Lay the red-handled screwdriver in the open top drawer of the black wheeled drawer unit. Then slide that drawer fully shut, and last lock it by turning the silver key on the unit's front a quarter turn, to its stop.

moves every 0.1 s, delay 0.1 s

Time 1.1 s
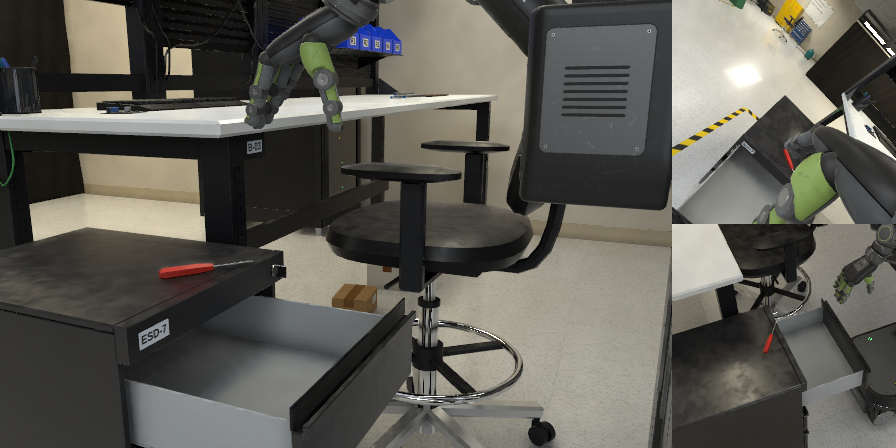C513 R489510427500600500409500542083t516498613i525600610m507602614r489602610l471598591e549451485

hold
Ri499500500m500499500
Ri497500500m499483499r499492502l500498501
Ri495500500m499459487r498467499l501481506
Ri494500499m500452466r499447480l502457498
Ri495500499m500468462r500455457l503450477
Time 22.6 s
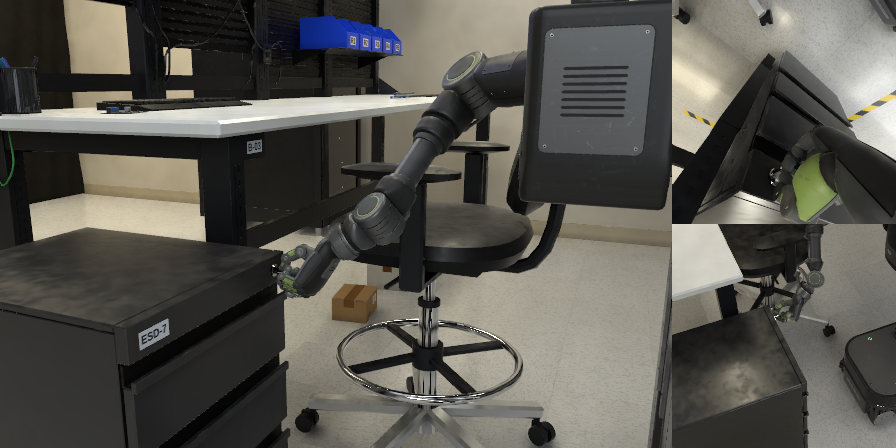C513 R475582509409501542487595471000t517542597i522558596m507550561r488547555l475545551e563501525

R506498495t500498500i500501500
R512499495t500497500i500501499e502497501
R518500493t500496500i500501499e507499503
R526500489t501492500i499508501m500500504r500500502l500499502e511502504
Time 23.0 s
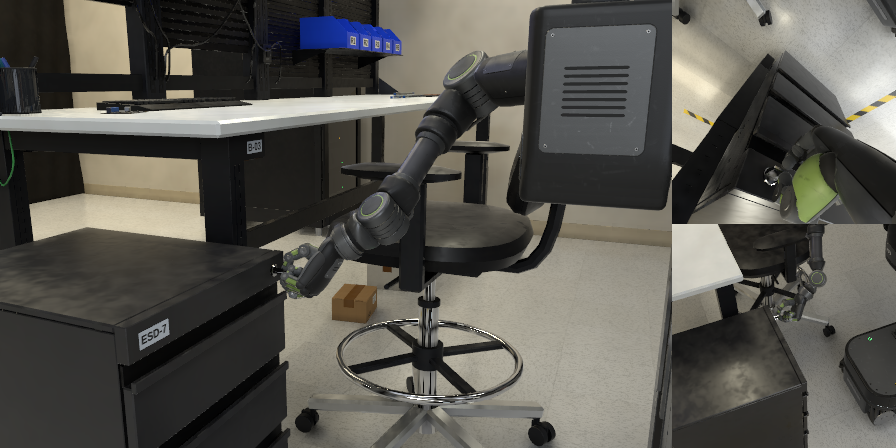C513 R477581507409500542487595471000t517540597i522561597m507550561r488547555l475545551e563501525

R532501486t501487500i498513501m500499506r500499503l500499504e516503506
R532499485t501486499i498516501m500500507r500498504e514501505
R527499486t500489500m500501505r500499505
R516500492m500501504l500500501
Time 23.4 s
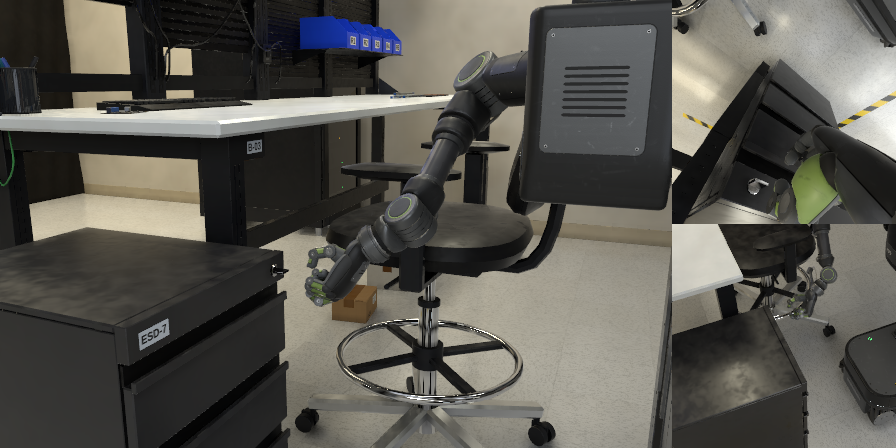C513 R489581502409501542487595471016t518528597i520573597m507549566r488546558l474544554e569501527

R506500497t500497501r500501503l500500503
Rr500501502
hold
Rr500500501
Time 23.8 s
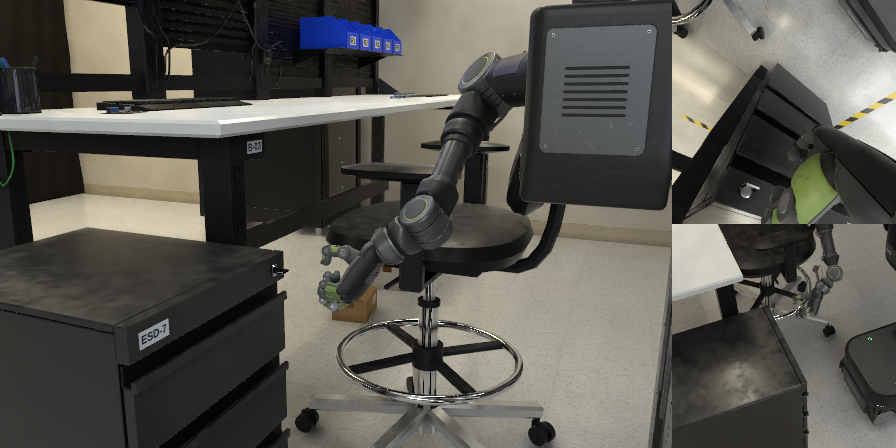C513 R493581500409500542487595472026t518522597i519578597m507550570r488546562l474544557e570501528

hold
hold
hold
hold
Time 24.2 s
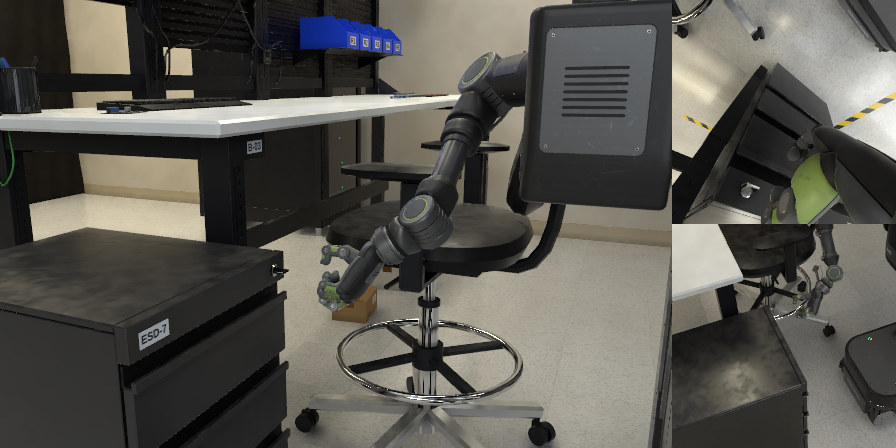C513 R493581500409500542487595472026t518522597i519579597m507550570r488546563l474544558e570501528

hold
hold
hold
hold
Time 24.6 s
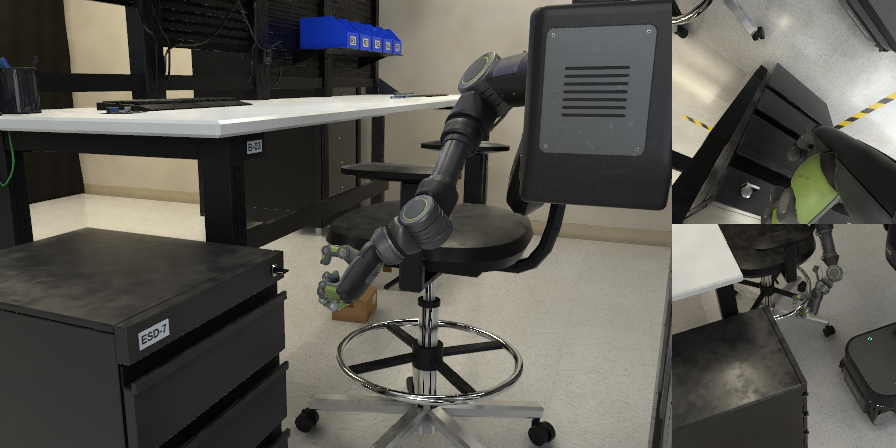C513 R493581500409500542487595472026t518522597i519579597m507550570r488546563l474544558e570501528

done
